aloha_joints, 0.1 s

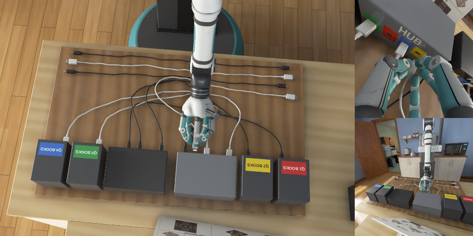R joints -9 69 102 10 -44 107, 702 67 67, 80 -1 -61, -20 -95 -26, 20, tips 0 -18 147, 17 -6 146, 10 14 146, -10 17 147, -18 -9 147. Torso joints 852. Base. Camera 1075 31 1412, -31 -2 -95, -7 100 0
[-0.151, 1.201, 1.779, 0.182, -0.762, 1.861, 0.13, 0.000, -0.018, 0.147, 0.017, -0.006, 0.146, 0.010, 0.014, 0.146, -0.010, 0.017, 0.147, -0.018, -0.009, 0.147, 0.852, 0.000, 0.000, 0.000]

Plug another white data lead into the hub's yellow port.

[-0.145, 1.197, 1.757, 0.159, -0.736, 1.860, 0.13, 0.000, -0.017, 0.146, 0.017, -0.006, 0.147, 0.010, 0.014, 0.147, -0.014, -0.015, 0.131, -0.002, 0.020, 0.131, 0.852, 0.000, 0.000, 0.000]
